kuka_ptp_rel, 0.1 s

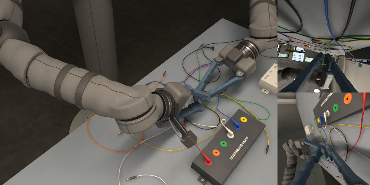R joints 68 10 -74 57 142 -75 35, 583 144 74, -22 82 -53, 13 -51 -85, 14. L joints 42 59 -59 96 142 -50 117, 541 176 45, 23 -87 -43, 97 25 1, 4. Camera 923 -160 594, -62 23 -75, 36 93 0

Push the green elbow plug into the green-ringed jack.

R: PTP_REL {A1 0.00, A2 0.03, A3 0.00, A4 0.06, A5 -0.02, A6 0.03, A7 0.02}
L: GRIP(0.0)
